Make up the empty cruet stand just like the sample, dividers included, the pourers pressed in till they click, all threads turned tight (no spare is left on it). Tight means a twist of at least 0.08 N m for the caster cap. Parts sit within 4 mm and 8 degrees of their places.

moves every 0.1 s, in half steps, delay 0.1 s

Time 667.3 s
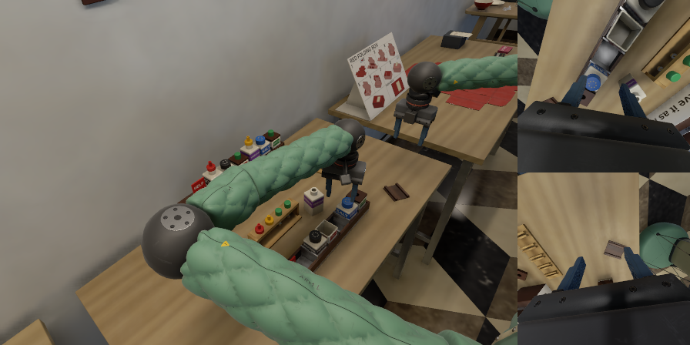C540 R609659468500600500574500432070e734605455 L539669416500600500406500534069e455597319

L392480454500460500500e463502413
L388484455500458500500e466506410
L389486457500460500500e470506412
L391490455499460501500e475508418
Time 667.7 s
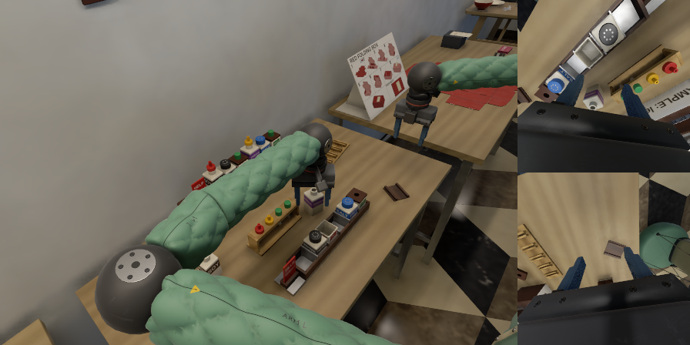C540 R609659468500600500574500432070e735605455 L516665407500600500400500505069e447597298

L389492454499460501500e478508418
L388494455500458500500e481510418
L388496455500458500500e485512423
L391498455500460500500e488514430
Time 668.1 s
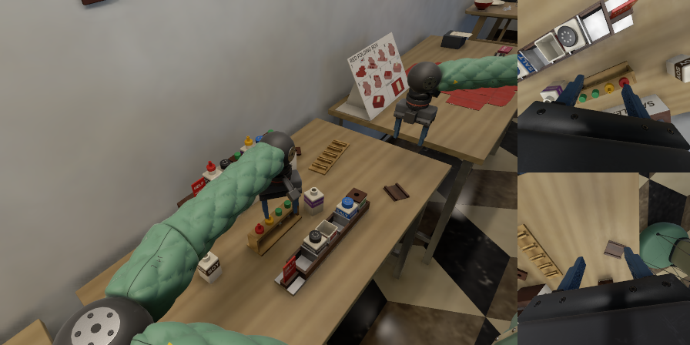C540 R609659468500600500574500432070e735605455 L493664398501600500403501476069e443598279

L391500455500460503500e490516431
L391502455500460503500e493516442
L391508455500460500500e495518443
L391510455500460500500e496518445
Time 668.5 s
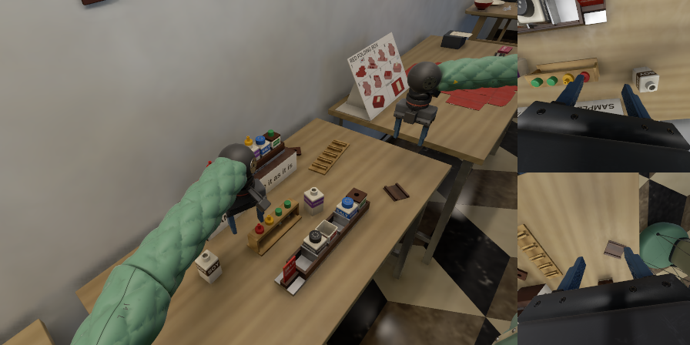C540 R609659468500600500574500432070e735605455 L470665388500600500414500448069e441601263

L399512459500464500500e498516459
L411516464500468500500e499516469
L432520472500474503500e499514484
L456526480500482503500e499514496
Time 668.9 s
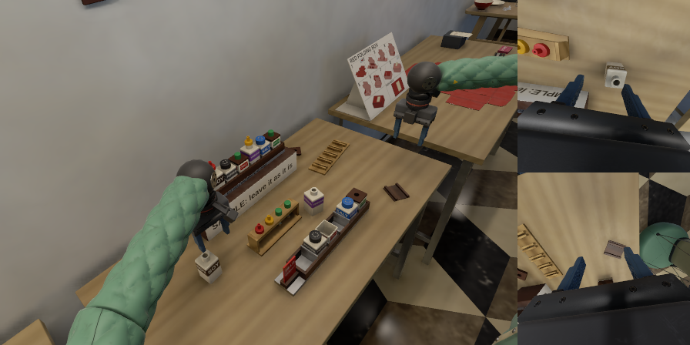C540 R609659467500600500574500432070e735605455 L450669380501600500430501429069e441604254

L475526490
L492522497500498500500
L499516499
L501510499
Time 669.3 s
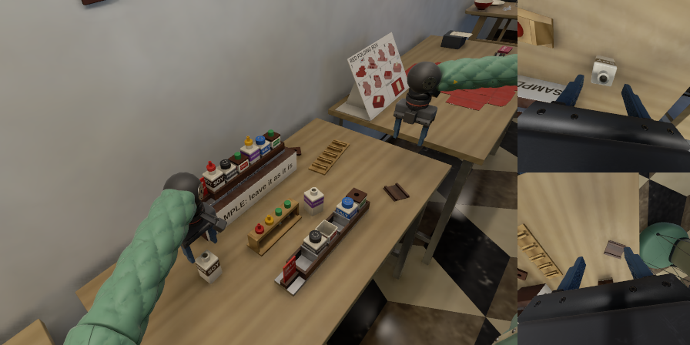C540 R609659468500600500574500432070e735605455 L445674379500600500434500425069e441606253

L501506499
hold
L501498499
hold
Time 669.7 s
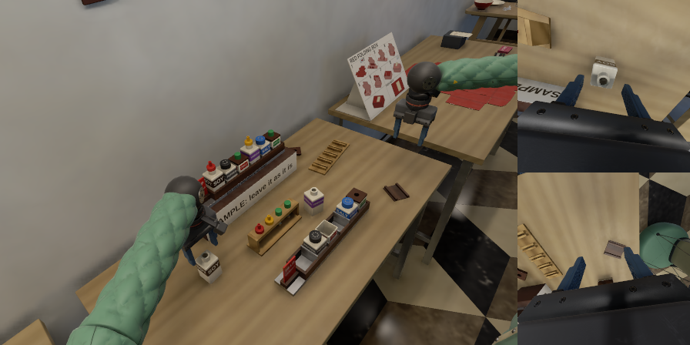C540 R609659468500600500574500432070e735605455 L445676379500600500434500425069e441606253

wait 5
L504516499
L504536499
L503552497
L501556499e498518518
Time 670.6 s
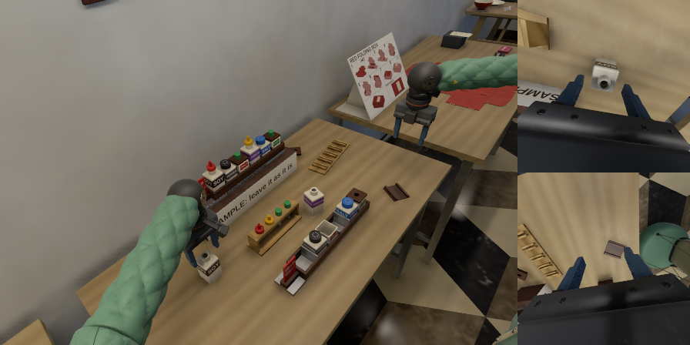C540 R609659468500600500574500432070e735605455 L446681379500600500434500425069e441609253

L501544499
L501526499503500500472
L503512497
hold
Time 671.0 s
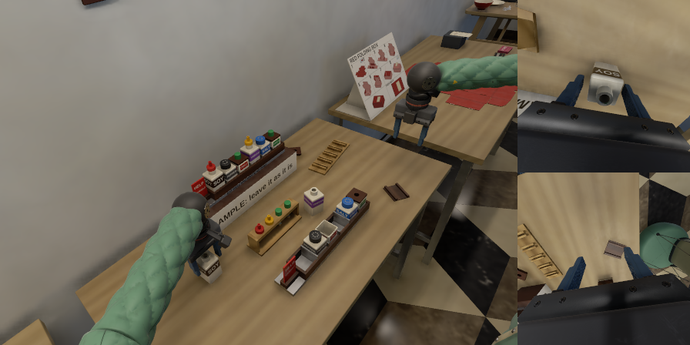C540 R609659468500600500574500432070e735605455 L446690379500600501434500425063e441611254

hold
hold
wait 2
L499496499500500500490
hold
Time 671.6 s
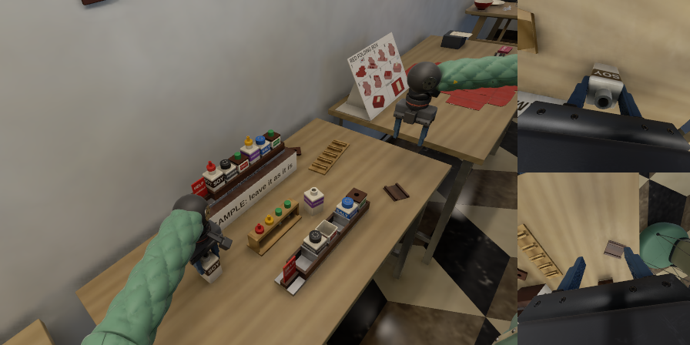C540 R609659468500600500574500432070e735605455 L446690379500600501434500425049e441611254

L501496499
hold
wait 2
L501476499500498500500
L507452499500496500500
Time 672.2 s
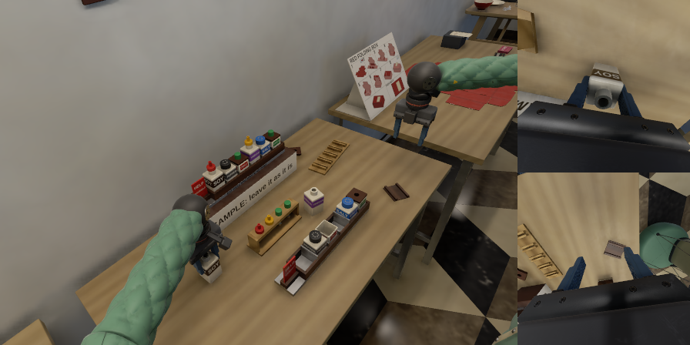C540 R609659468500600500574500432070e735605455 L446690379500600500434500425049e441611254

L526426499500484500500e502472511
L548412497500468500500
L572406500500454500500
L585418499499446499500
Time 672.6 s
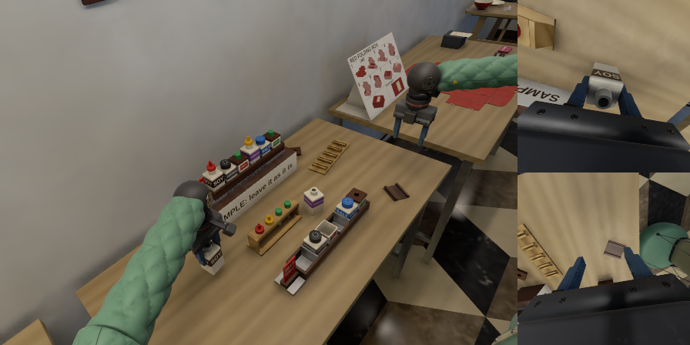C540 R609659467500600500574500432070e735605455 L452674379500600501447501415049e441605253

L596428500500438500500
L599440500500436500500e504466534
L605448500499432499500e503464540
L605456500499432499500e503468543
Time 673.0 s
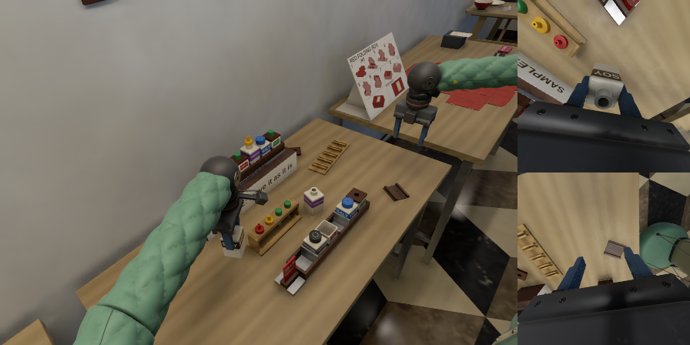C540 R609659468500600500574500432070e735605455 L475659379500600500496500400049e442597257

L609466499500430500500e506472551
L609478499500430500500e505476554
L608494501501430499500e507478558
L603514499500430497500e506484561
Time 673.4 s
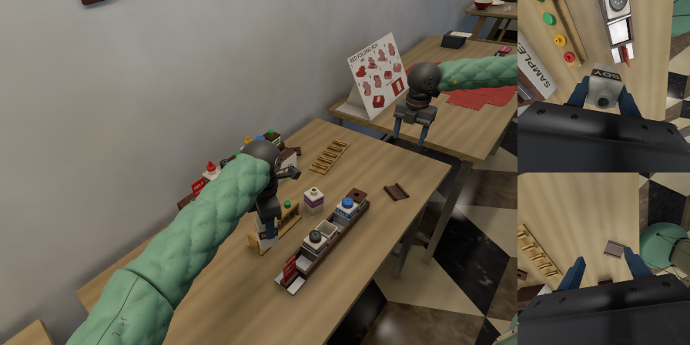C540 R609659468500600500574500432070e735605455 L495655380499600500539501408049e443591266

L588542497500440497500e505498560
L562562498500458500500
L536566498500476500500
L516556497501490499500
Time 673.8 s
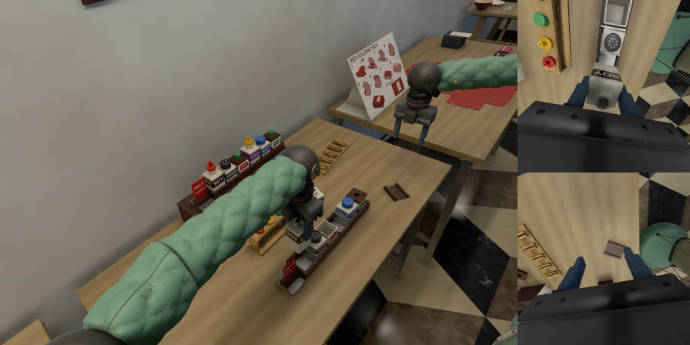C540 R609659468500600500574500432070e735605455 L512665380499600500571500429049e444592276

L504542496501496499500
L500524497
L500514497
L499508499
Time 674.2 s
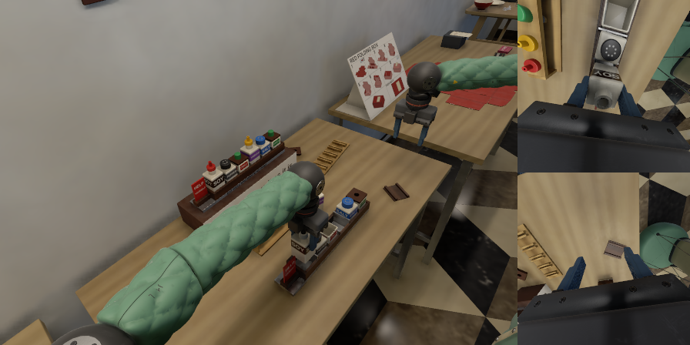C540 R609659468500600500574500432070e735605455 L513673380500600500573500431049e443596277

L499504499
hold
L500498497
hold
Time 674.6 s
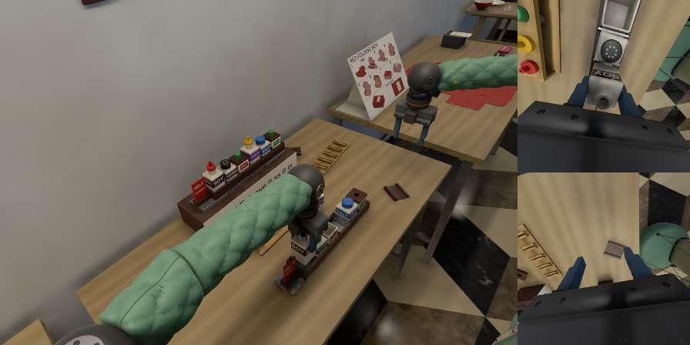C540 R609659468500600500574500432070e735605455 L513675380500600500573500431049e443597277

hold
hold
hold
hold
L497496497
hold
hold
L500498497
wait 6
L500500497
L500504497
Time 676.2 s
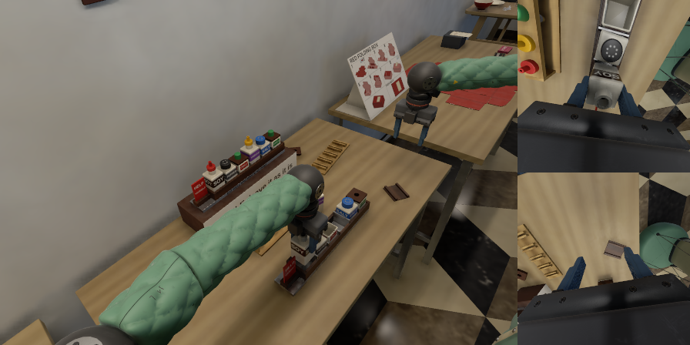C540 R609659468500600500574500432070e735605455 L513675380500600500573501431049e443597277

L500506497499500499500e501502510
L500508497
L500508497500500500500
L500510497
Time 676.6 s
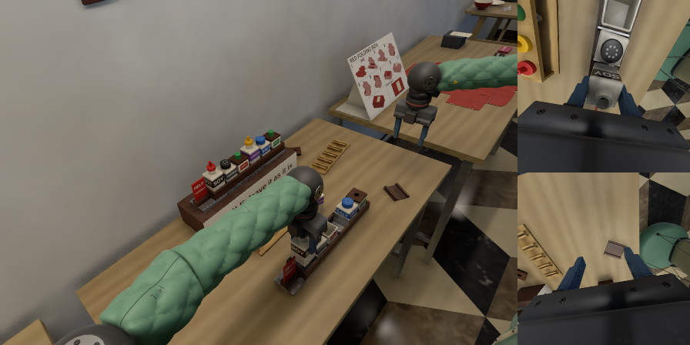C540 R609659468500600500574500432070e735605455 L513677380500600500573500431049e443597278

L500508497
L499508499
L499508499
L500510497
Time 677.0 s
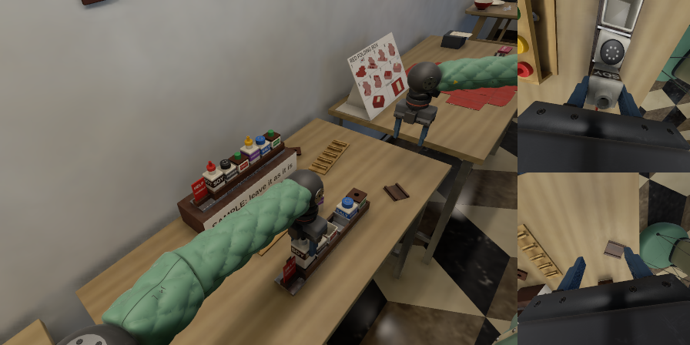C540 R609659468500600500574500432070e735605455 L513679380500600500573500431049e443598278

L500510497
L500508497
L500508497
L500508497
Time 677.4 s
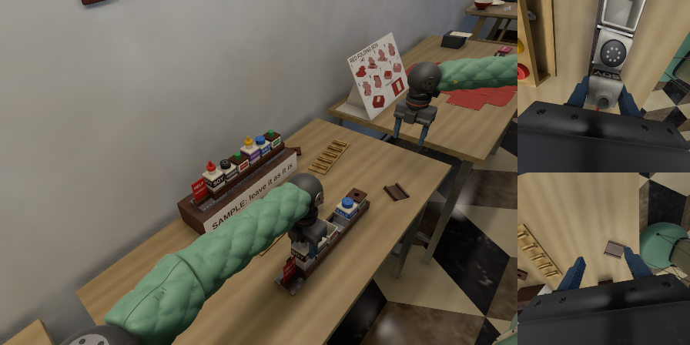C540 R609659468500600500574500432070e735605455 L513682380500600500573500431049e443600279

L500508497
L499508499
L499508499
L500508497
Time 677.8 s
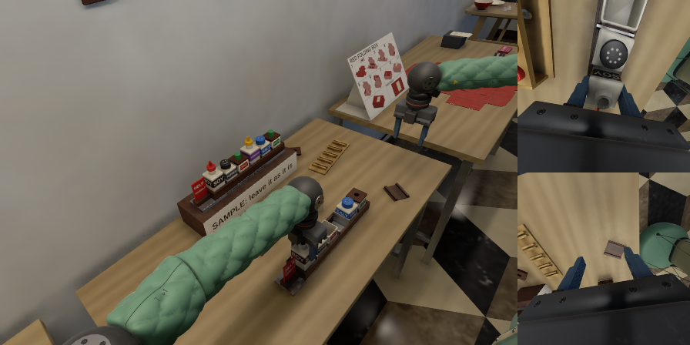C540 R609659468500600500574500432070e735605455 L512684380500600500573500431049e442601279

L500508497
L500508497
L500506497
L500502497500500500510
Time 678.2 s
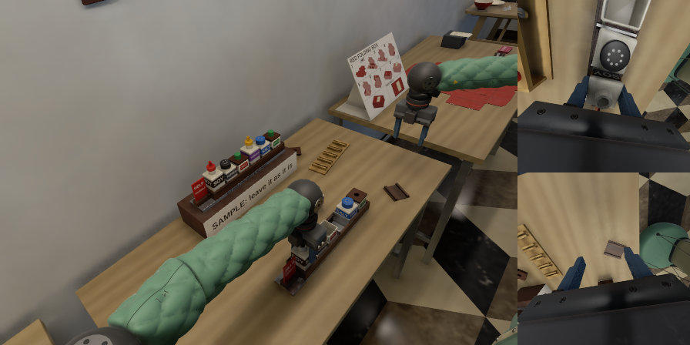C540 R609659468500600500574500432070e735605455 L513686380500600500573500431049e442602279

L500500497500500500508
hold
hold
hold
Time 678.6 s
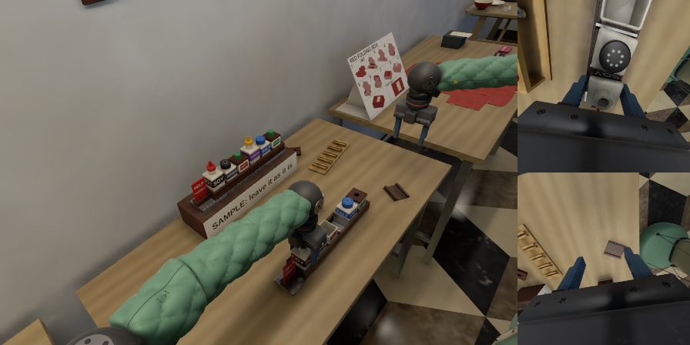C540 R609659468500600500574500432070e735605455 L513687380500600500573500431059e442602279

hold
hold
hold
hold
L500480497e502488506
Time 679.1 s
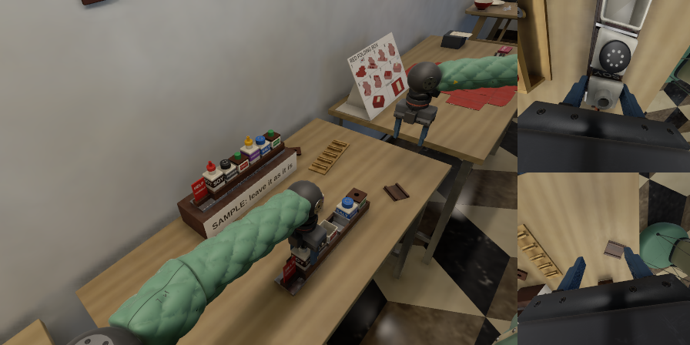C540 R609659468500600500574500432070e735605455 L513687380500600500573500431057e442602279

L499460499
L501444501
L504438507500502500512
L512438535500504500500
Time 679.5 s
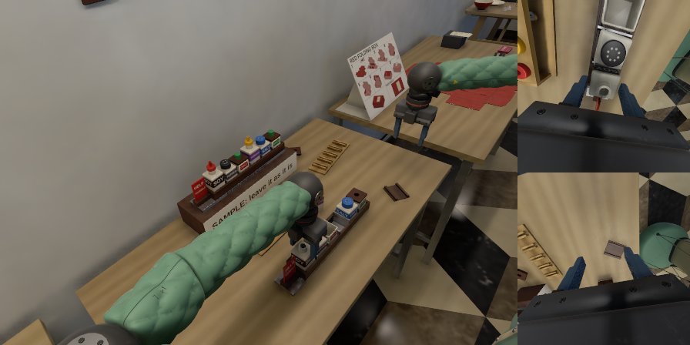C540 R609659468500600500574500432070e735605455 L513677381500600500572500431057e443597279

L520444565500508500500e517468570
L529454592500510500500e527474602
L535464608500512500500e532478614
L536478613500514500500
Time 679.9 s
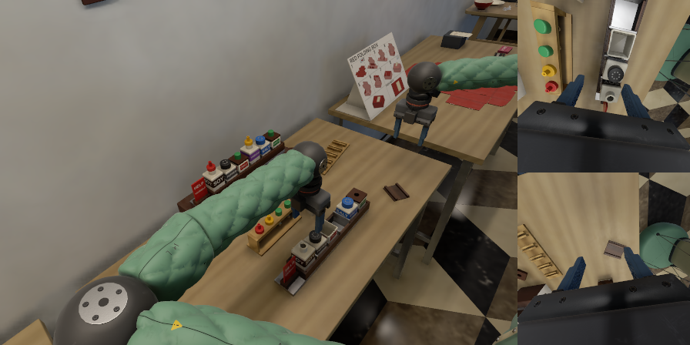C540 R609660468500600500574500432070e735605455 L519667402500600499567499425069e448591296

L537480617503514500500
L536488613503514500500
L536494613503514500500e550506613
L536500615500514500500e556506614
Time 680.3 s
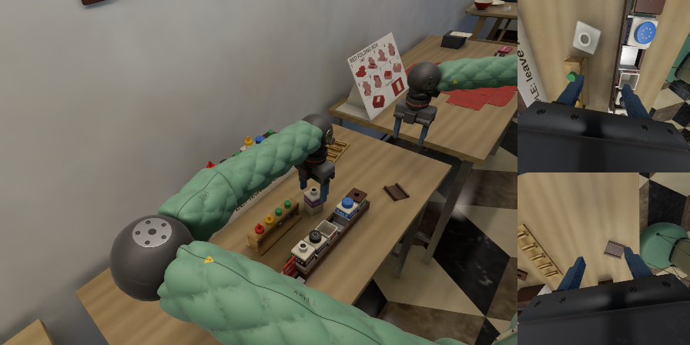C540 R609659468500600500574500432070e735605455 L527665427500600499558500419069e457590320

L535506611500512500500
L532514602503512500500
L528520585503510500500
L516528558503506500500e536526559
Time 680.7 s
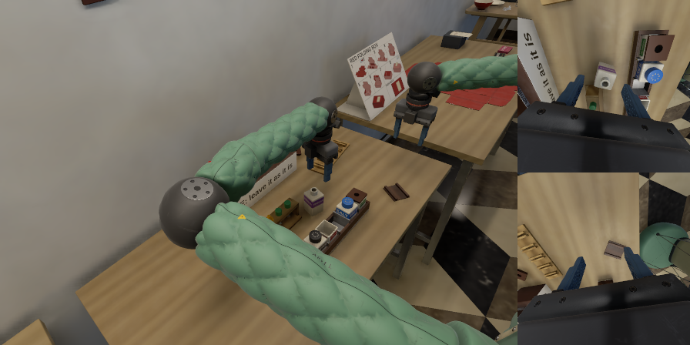C540 R609660468500600500574500432070e734604455 L533669447500600499552499414069e467594339

L511532536503504500500
L505528514
L501522501
L497514497500500500500
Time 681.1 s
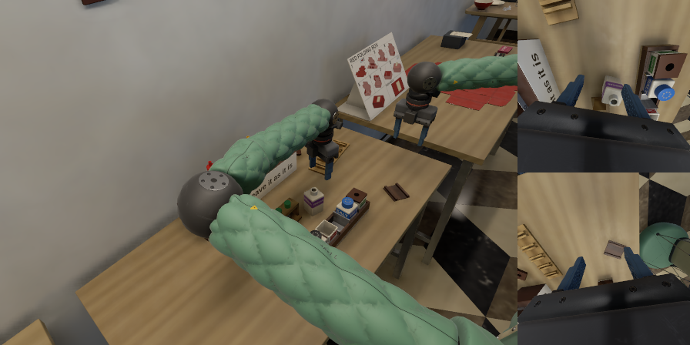C540 R609659468500600500574500432070e734604455 L534674451500600500551500414069e470597344

L499510496
L500504497
hold
L500498497
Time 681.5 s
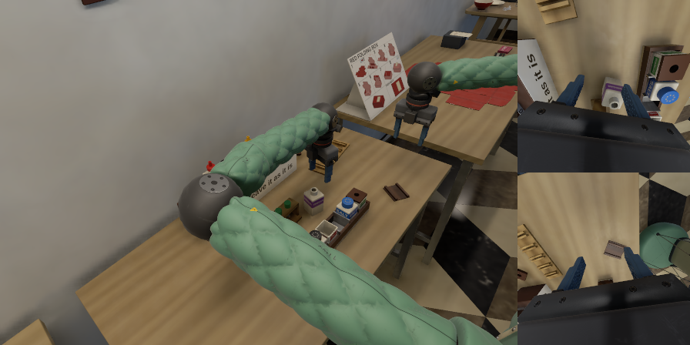C540 R609659468500600500574500432070e735604455 L534676451500600500551500414069e470598344

hold
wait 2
L494496484
L485496468
L475498448500502500500
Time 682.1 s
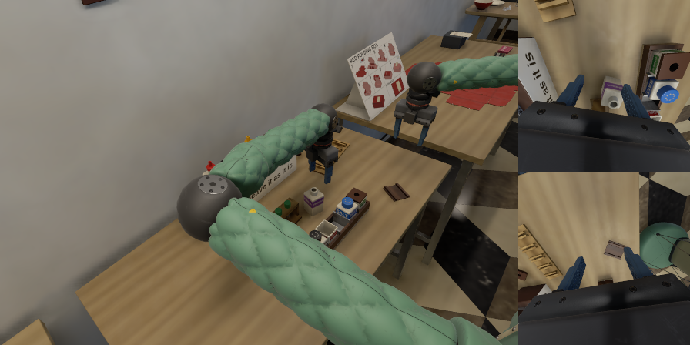C540 R609659468500600500574500432070e734604455 L532676447500600500551500414069e468598341

L471506435e467504454
L474524443501502499500
L483538459
L491546478
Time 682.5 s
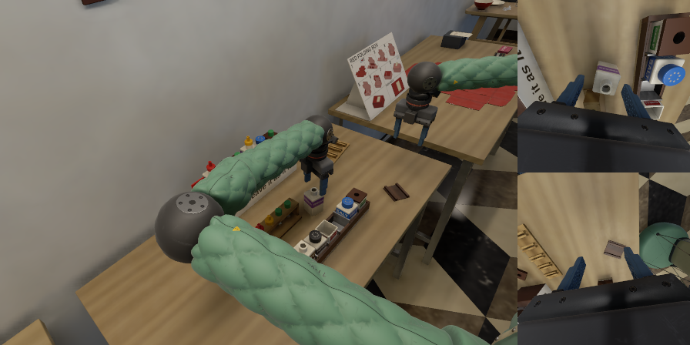C540 R609659467500600500574500432070e735605455 L528681437500600501549500413069e461599332

L498542491
L500530497
L500520497
L500512497
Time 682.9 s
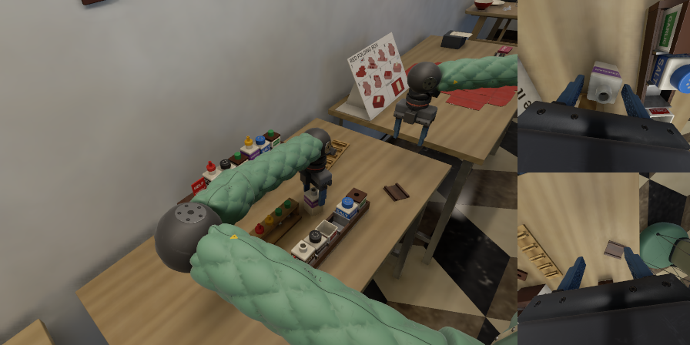C540 R609660468500600500574500432070e735605455 L527689436500600500549500413069e461604332

L500506497500500500473e508508515
L499502499
hold
hold
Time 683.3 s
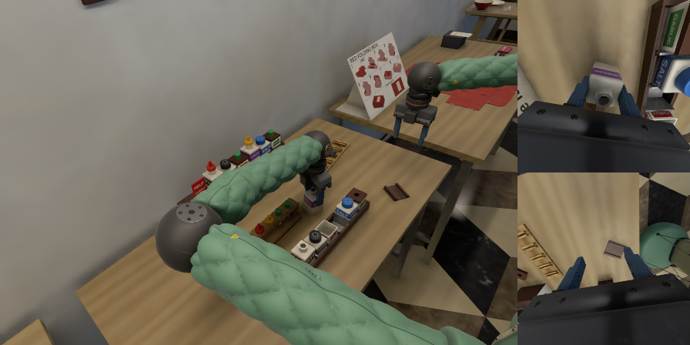C540 R609659468500600500574500432070e735604455 L527690436500600500549500413049e461604333

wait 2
L500484497501500501490
L500464494
L505432488500498500500
L510410478500494500500e501458489
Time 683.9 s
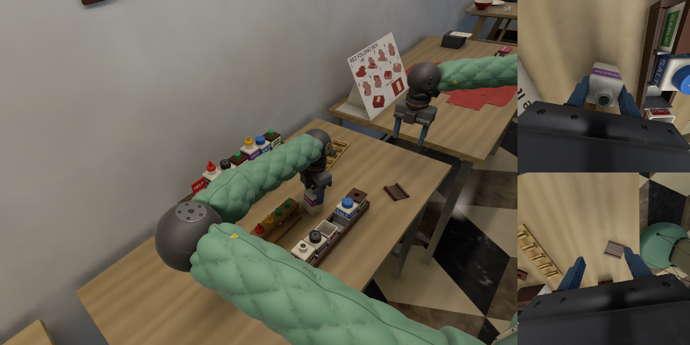C540 R609660468500600500574500432070e735604455 L527685436500600500549500413049e460600331

L522404459500488500500e498448480
L531408438500480500500e494452473
L539430420499474499500e491464468
L543454413499472499500e492476473
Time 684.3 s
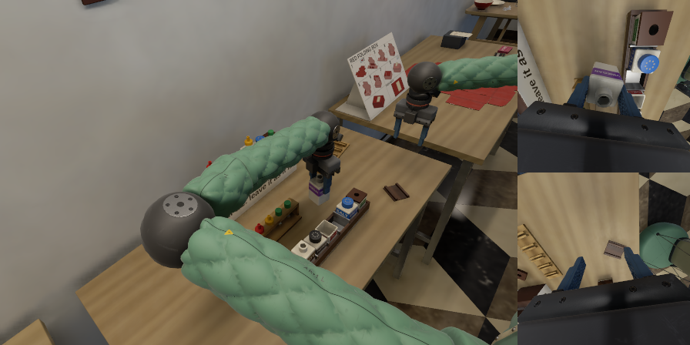C540 R609659468500600500574500432070e735604455 L533667426500600501559501419049e459589324

L540490422499476499500e491492478
L532516434499480499500e494502487
L521534457499486499500e494520500
L510538478500492500500e497526508
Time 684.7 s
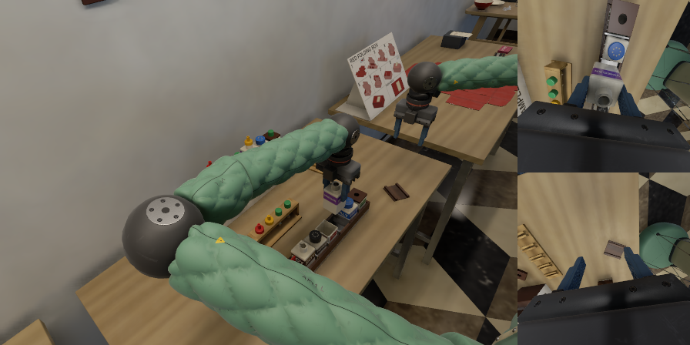C540 R609659468500600500574500432070e735605455 L540666412500600500571500430049e457588319

L503534489
L500526494
L500514497
L500508497
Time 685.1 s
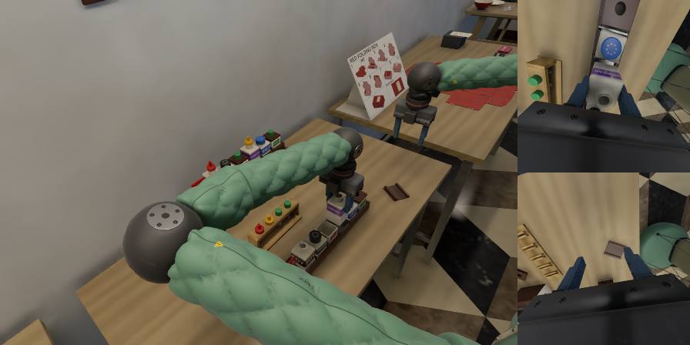C540 R609659468500600500574500432070e735605455 L541673410500600500573500431049e456591320

hold
L499500499
hold
hold
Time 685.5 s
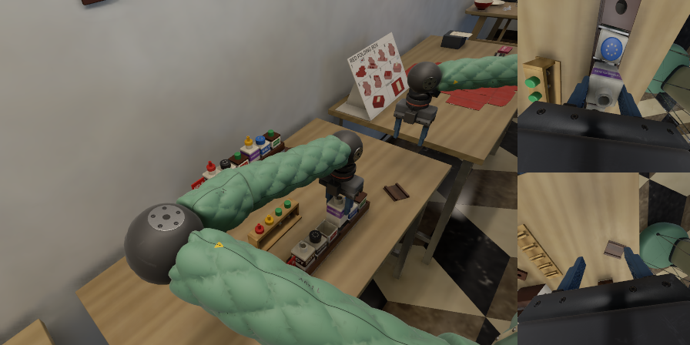C540 R609659468500600500574500432070e735605455 L541674410500600500573500431049e456592320

hold
L500498497
L500500497
L501504499
L501506499
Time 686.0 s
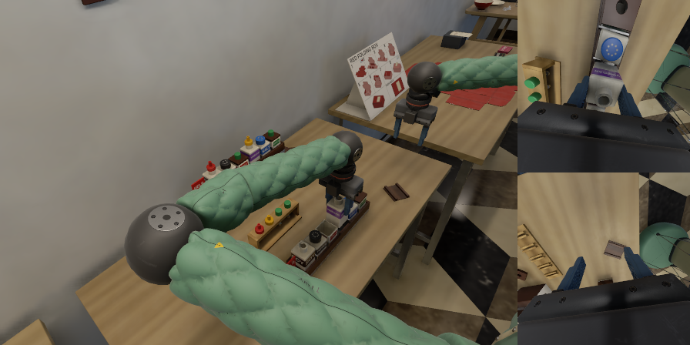C540 R609659468500600500574500432070e735604455 L541675410500600500573500431049e456592321

L500508497
L499508496
L499508499
L499508499
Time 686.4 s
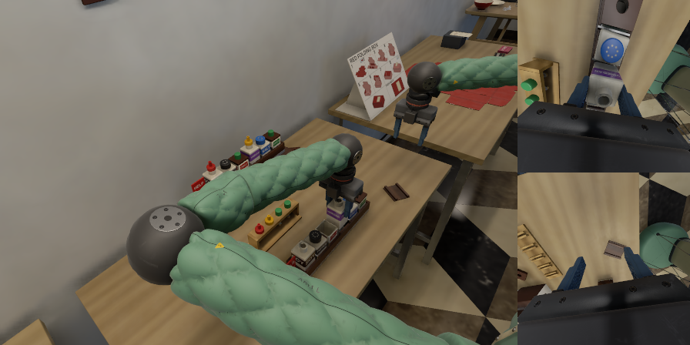C540 R609659468500600500574500432070e735605455 L541677410500600500573500431049e456593321

L500508497
L500508497
L500508497
L500508497
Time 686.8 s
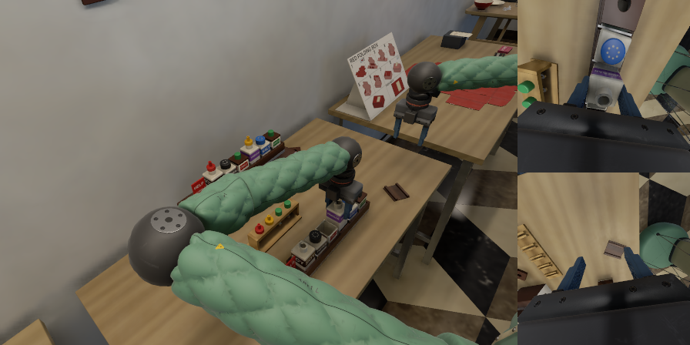C540 R609659468500600500574500432070e735604455 L541680410500600500573500431049e456595322

L500508497
L500510497
L500508497e502508509
L500508497e504508510
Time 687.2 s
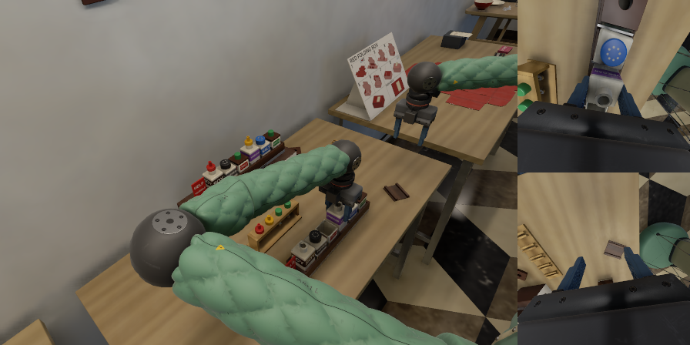C540 R609659468500600500574500432070e735604455 L541682410500600500573500431049e456596322

L499508499e502510509
L500508497e502512509
L500508497e502514509
L500508497e502512509
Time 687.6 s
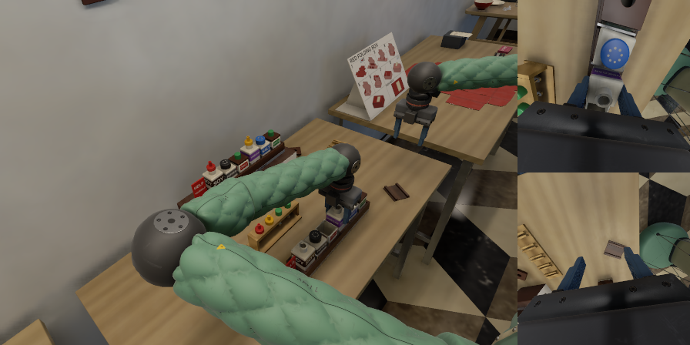C540 R609659468500600500574500432070e735604455 L541685410500600500573500431049e456597322

L499506499
L499502499
L500500497500500500510
L500500497500500500508
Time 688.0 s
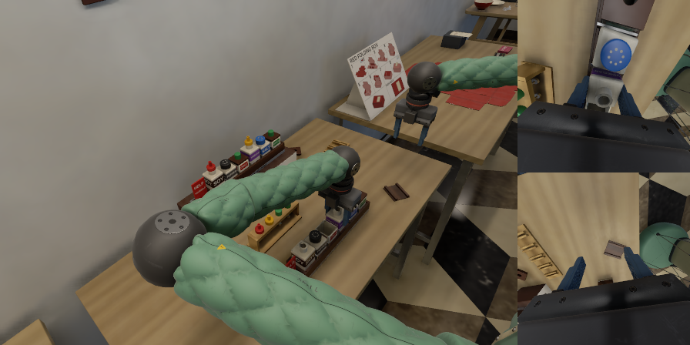C540 R609659468500600500574500432070e735604455 L541686410500600500573500431049e456598323

hold
L500498497
hold
hold
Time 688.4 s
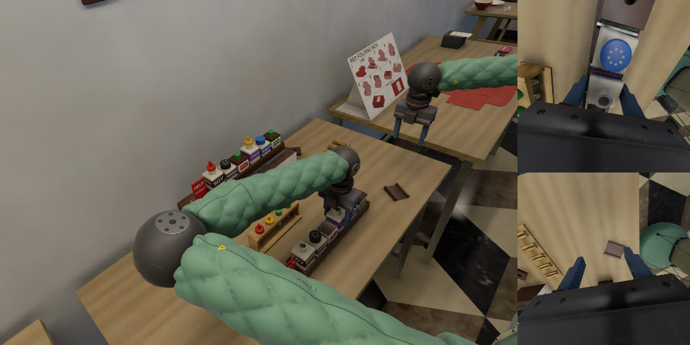C540 R609659468500600500574500432070e735604455 L541686410500600500573500431057e456598323

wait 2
L500480497
L500460497
L500440497
L499432499e503472495
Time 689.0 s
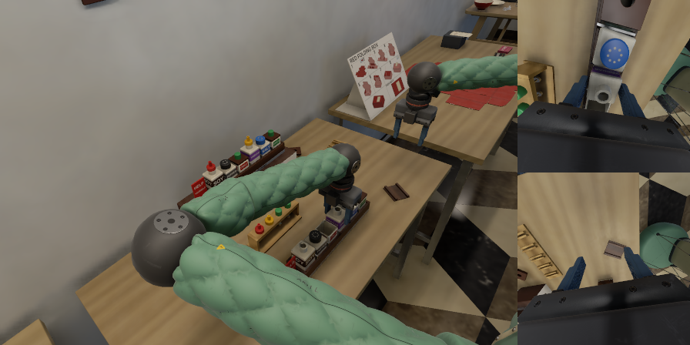C540 R609659468500600500574500432070e735604455 L541680410500600500573500431057e456595321

L489436502e503470492
L474446510
L445460522
L414470536500500500476
